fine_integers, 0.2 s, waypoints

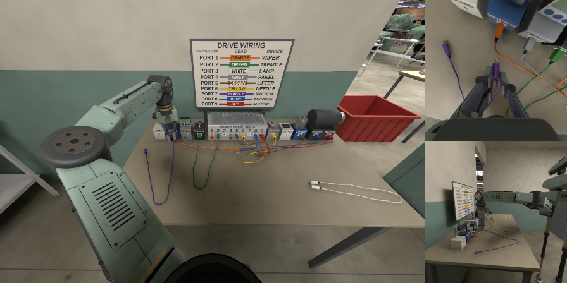R 808 198 99, 0 1 -100, 34 -94 -1, 12. Base. Head 0 40. Camera 241 0 541, 77 0 -64, 0 -100 0
80763,19840,9945,-30859,-5420,-35,1250,0,0,0,4,6965

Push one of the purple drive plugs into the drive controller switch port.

80875,13745,10038,-31094,-4571,-16,0,-16,1,2,0,6965
